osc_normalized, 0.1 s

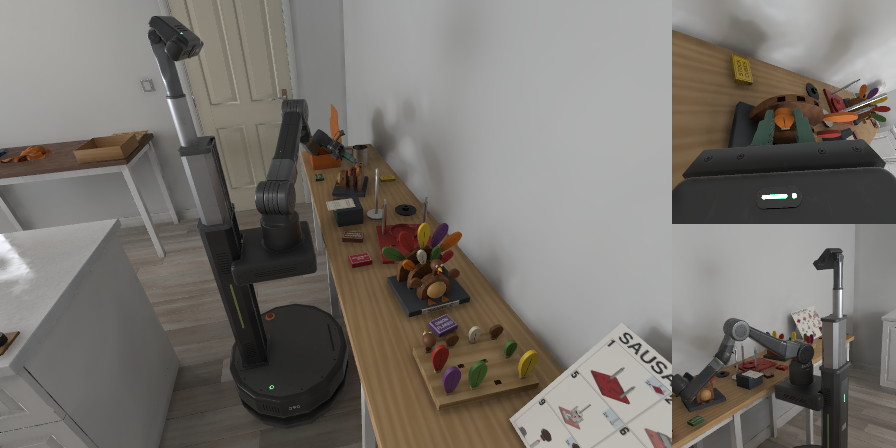R 454 487 119, 64 -66 -40, -25 -67 70, 27. Base. Camera 107 -1051 744, 13 84 -53, 98 -19 -5

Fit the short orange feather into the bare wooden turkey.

[0.002, 0.000, -0.002, 0.000, 0.000, 0.000, 0.30, 0.000, 0.000, 0.000]
